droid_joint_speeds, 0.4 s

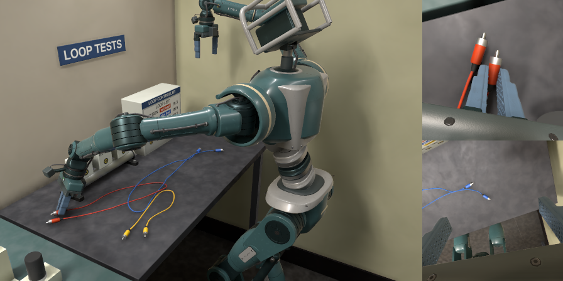R joints 134 28 -118 66 -53 102 -148, 514 -215 1222, 0 0 -100, 0 -100 0, 110. L joints 91 60 -122 72 -108 59 -87, 512 555 828, 14 40 -91, 94 -34 0, 12. Torso joints 391. Base. Camera -452 1035 1524, 54 -73 -42, -80 -60 2

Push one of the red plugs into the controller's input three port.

[0.00, 0.00, 0.00, -0.01, 0.00, 0.00, -0.01, 0.00, 0.08, 0.43, 0.04, 1.06, -0.53, 0.20, 0.30, 1.00, -0.002, 0.000, 0.000, 0.000]
